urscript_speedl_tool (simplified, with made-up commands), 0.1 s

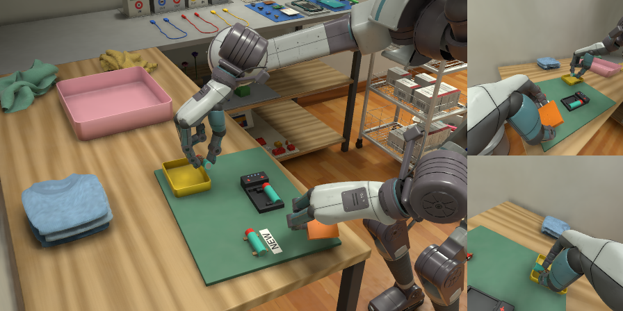R -72 585 886, 5 99 -13, -93 0 -36, 3, tips 21 41 153, 24 74 155, 9 55 79. L 155 586 694, -12 80 59, 99 3 16, 51, tips 22 -20 153, 30 -91 155, 7 -92 155. Base. Camera 667, -1 55 84, 100 1 0

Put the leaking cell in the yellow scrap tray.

right: speedl(in_tool([-0.074, 0.085, 0.010, 0.01, -0.51, 0.00]), a=5)
right: rq_move(255)
right: set_thumb([0.000, 0.000, 0.000])
right: set_index([0.000, 0.000, 0.000])
right: set_middle([0.000, 0.000, 0.000])
left: speedl(in_tool([-0.055, 0.039, -0.022, 0.01, 0.43, -0.13]), a=5)
left: rq_move(177)
left: set_thumb([0.000, 0.000, 0.000])
left: set_index([0.000, 0.000, 0.000])
left: set_middle([0.000, 0.000, 0.000])
set_base([0.000, 0.000, 0.00])
